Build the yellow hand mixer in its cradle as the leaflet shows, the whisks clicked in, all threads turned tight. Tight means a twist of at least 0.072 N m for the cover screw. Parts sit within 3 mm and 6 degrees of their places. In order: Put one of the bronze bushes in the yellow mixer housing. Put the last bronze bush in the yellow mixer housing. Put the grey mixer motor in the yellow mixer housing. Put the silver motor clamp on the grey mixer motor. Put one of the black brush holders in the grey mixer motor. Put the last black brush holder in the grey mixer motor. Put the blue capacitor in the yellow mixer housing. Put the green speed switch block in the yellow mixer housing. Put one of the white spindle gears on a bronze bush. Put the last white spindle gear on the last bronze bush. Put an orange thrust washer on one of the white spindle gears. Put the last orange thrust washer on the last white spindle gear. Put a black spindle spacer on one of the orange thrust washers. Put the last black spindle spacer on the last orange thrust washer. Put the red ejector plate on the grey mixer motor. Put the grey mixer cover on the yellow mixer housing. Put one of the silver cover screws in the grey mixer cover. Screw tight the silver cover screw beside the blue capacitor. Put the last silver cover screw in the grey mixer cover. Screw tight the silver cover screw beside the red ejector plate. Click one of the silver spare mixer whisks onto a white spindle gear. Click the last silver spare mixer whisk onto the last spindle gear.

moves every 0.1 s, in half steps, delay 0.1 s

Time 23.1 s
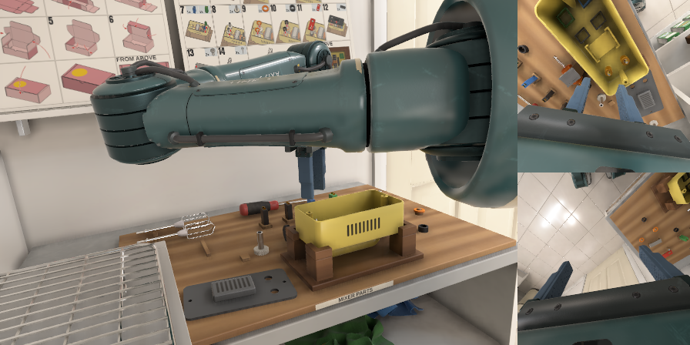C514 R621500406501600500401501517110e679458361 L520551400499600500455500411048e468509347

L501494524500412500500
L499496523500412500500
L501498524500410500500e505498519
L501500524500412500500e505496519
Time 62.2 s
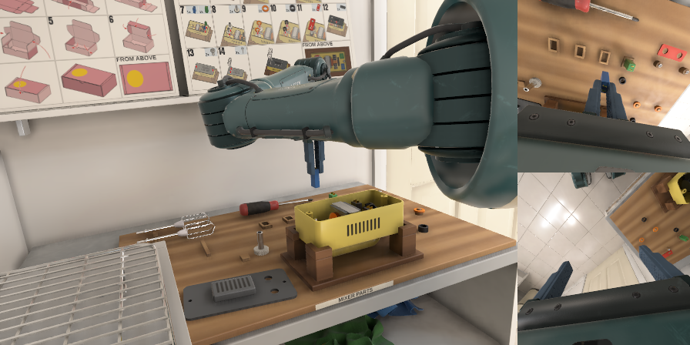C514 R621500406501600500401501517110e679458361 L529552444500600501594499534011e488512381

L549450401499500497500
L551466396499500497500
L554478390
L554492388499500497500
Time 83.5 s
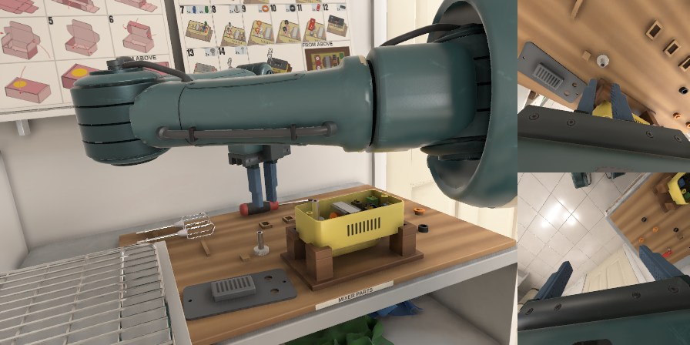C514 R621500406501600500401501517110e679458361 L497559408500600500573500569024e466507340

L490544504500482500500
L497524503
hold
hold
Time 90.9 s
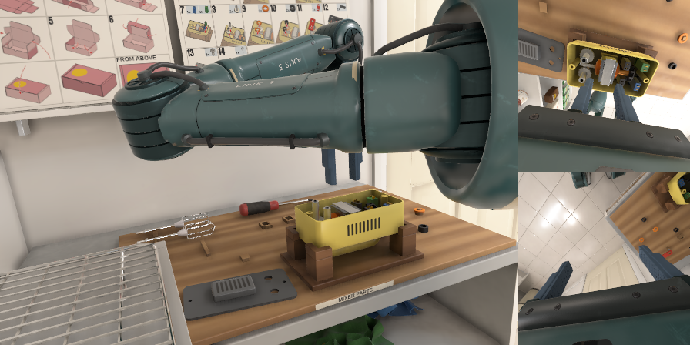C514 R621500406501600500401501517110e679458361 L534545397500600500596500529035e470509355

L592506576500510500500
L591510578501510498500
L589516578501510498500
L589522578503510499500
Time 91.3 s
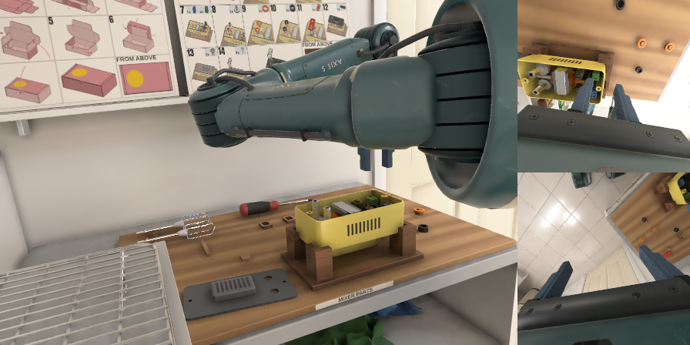C514 R621500406501600500401501517110e679458361 L554546414500600500597501523035e486511380

L587530577503510499500e586504563
L586538574502510501500
L583548573502508501500
L578562569501508498500
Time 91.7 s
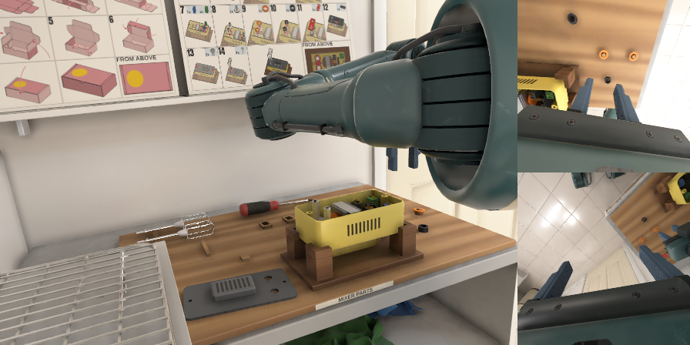C514 R621500406501600500401501517110e679458361 L573553430499600500599501516035e505513394

L560572555501508498500
L539574537503508499500
L521564522503506499500
L509546510503504499500
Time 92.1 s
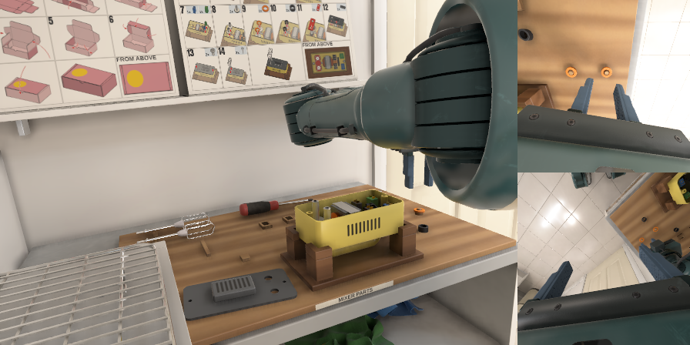C514 R621500406501600500401501517110e679458361 L585567440499600500600501510035e520518400

L501524503
hold
hold
hold
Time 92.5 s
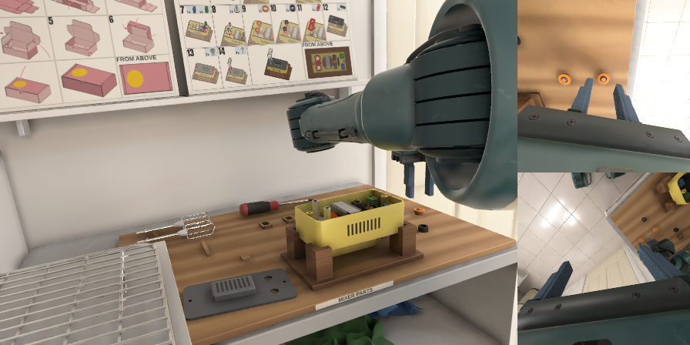C514 R621500406501600500401501517110e679458361 L585571441499600501600500509035e522521400

L500512500
L500522500
L500530500
L500530500
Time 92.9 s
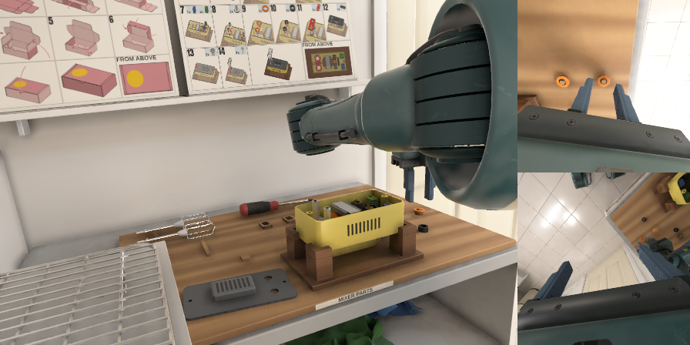C514 R621500406501600500401501517110e679458361 L585575441500600501600500509035e521522400

L500526500
L500522500
L500514500
hold
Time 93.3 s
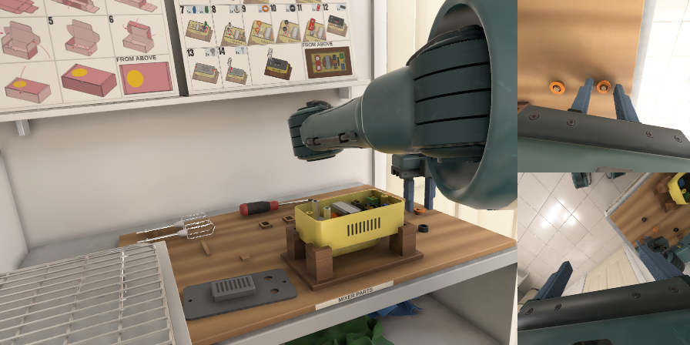C514 R621500406501600500401501517110e679458361 L585580441500600501600500509035e522525400

hold
L500500500500500500465
hold
hold
hold
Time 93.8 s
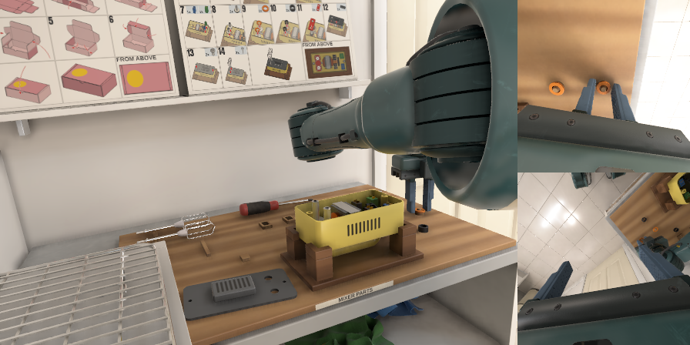C514 R621500406501600500401501517110e679458361 L585580441500600501600500509022e522525399

hold
hold
L500484500
L498468499
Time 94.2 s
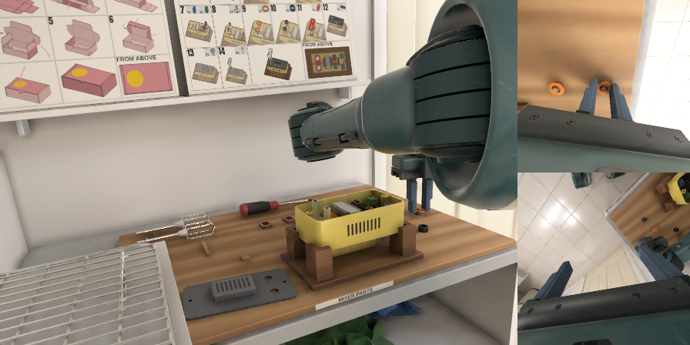C514 R621500406501600500401501517110e679458361 L585580441500600501600500509021e522525399

L491448494500498500500
L480434485498494499500
L457424472498492499500
L435424458500490500500
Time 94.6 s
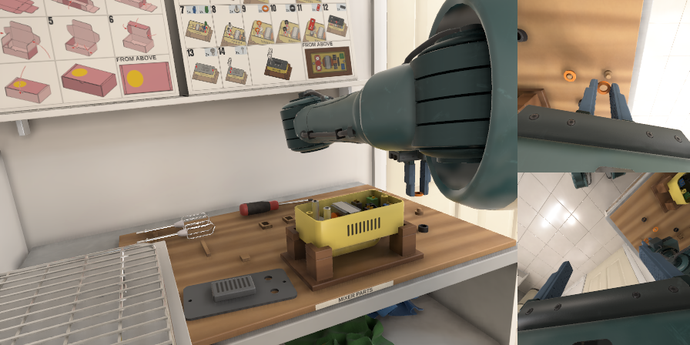C514 R621500406501600500401501517110e679458361 L582568438500600501599500512021e519521399

L418436447500490500500
L408450439497490501500
L403462437497490501500
L400470433500490500500
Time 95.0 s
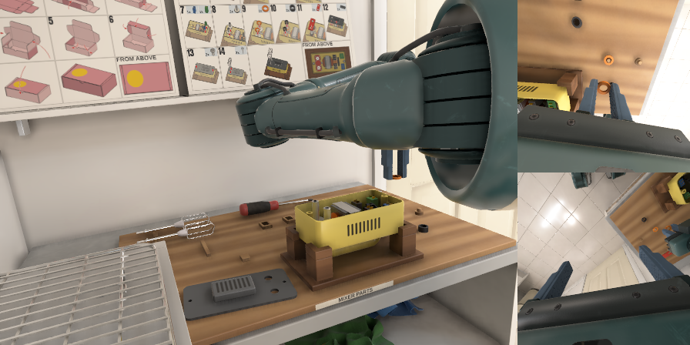C514 R621500406501600500401501517110e679458361 L564555427500600501598500519021e502515392

L398478432500490500500
L396484432497490501500
L396490432497490501500
L400496433497492501500
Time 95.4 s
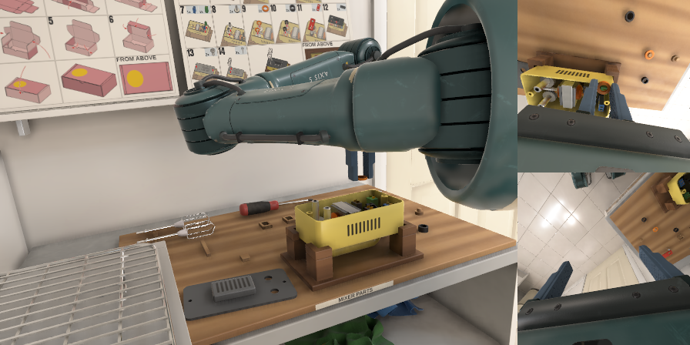C514 R621500406501600500401501517110e679458361 L542550412500600501596500526021e482513375

L408502439500492500500
L420508448500492500500
L442512461498494499500
L463514474497496501500
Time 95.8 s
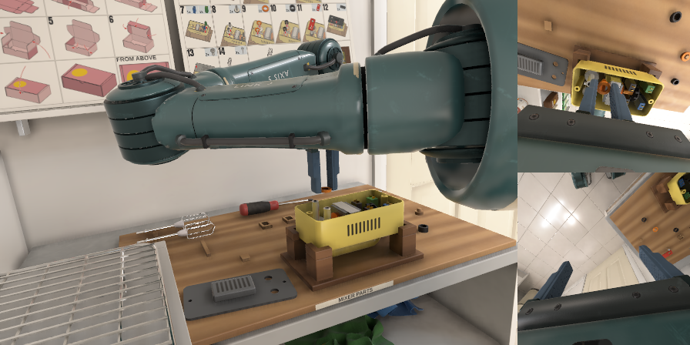C514 R621500406501600500401501517110e679458361 L524551400500600501595500532021e469510351

L481508488499498502500
L494502498
hold
hold
L499510502
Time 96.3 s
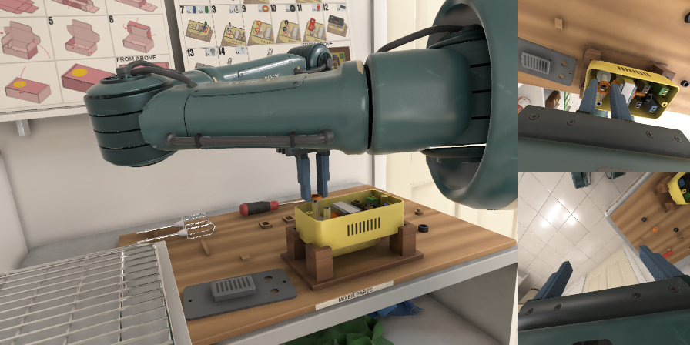C514 R621500406501600500401501517110e679458361 L520553397500600500594500533021e467509345

L499516502
L500512500
hold
hold
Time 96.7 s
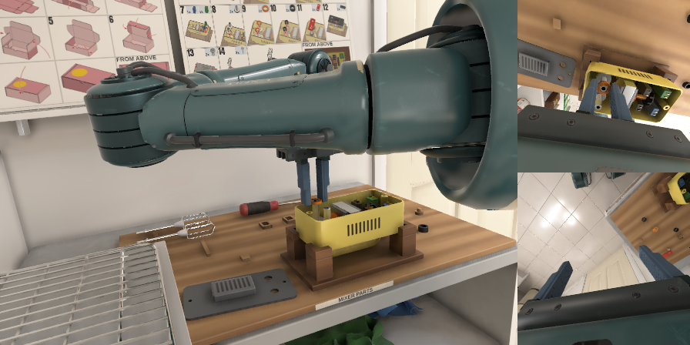C514 R621500406501600500401501517110e679458361 L520555398500600500594500533021e467509344

L500500500
L500502500
L500510500
L500520500
L500528500
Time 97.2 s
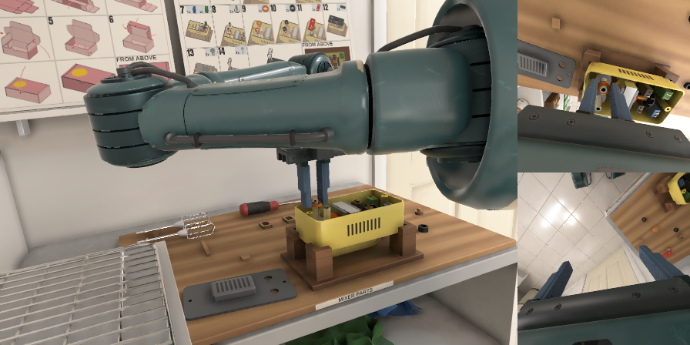C514 R621500406501600500401501517110e679458361 L520556397500600500594500533021e467509344

L500532500
L500526500
L500518500
L500510500
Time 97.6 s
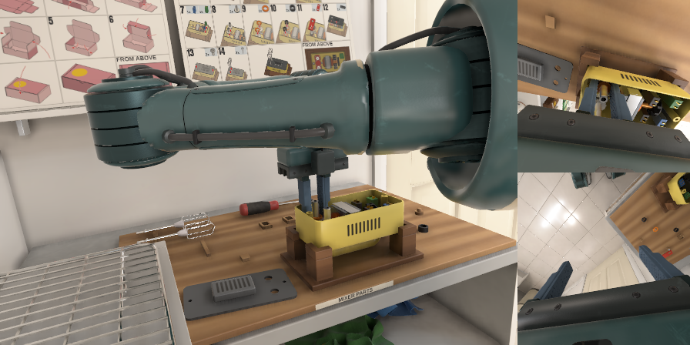C514 R621500406501600500401501517110e679458361 L520562397500600500594500533021e467509344

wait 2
L500502500
L500500500500500500510
L500500500500500500506
hold
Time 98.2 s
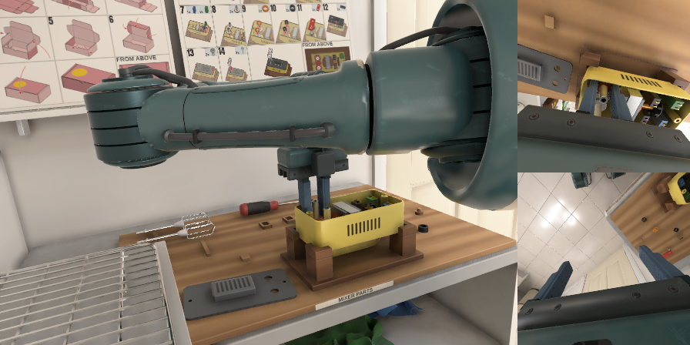C514 R621500406501600500401501517110e679458361 L520562397500600501594500533023e467509344

hold
hold
hold
L500484500
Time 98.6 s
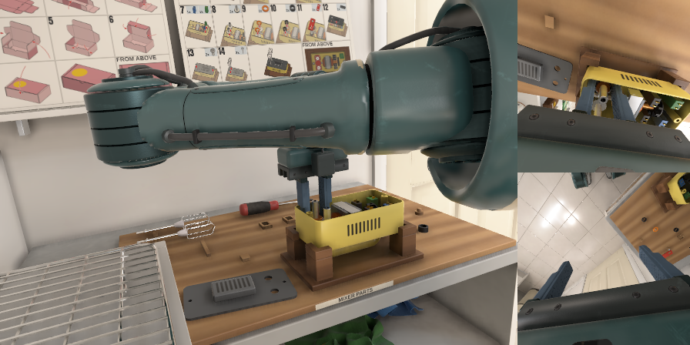C514 R621500406501600500401501517110e679458361 L520562397500600500594500533027e467509344

L502464501
L509448506500502500500
L518442514500504500508
L548454537500506500500e524506574
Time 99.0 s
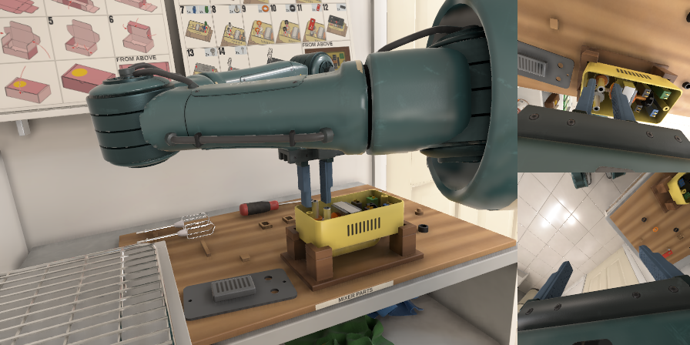C514 R621500406501600500401501517110e679458361 L521554398500600501595500532027e467509345

L578472558498510499500e542510610
L594490571498512499500e560512622
L597502574500512500500e572510616
L598514572502512501500e579512603
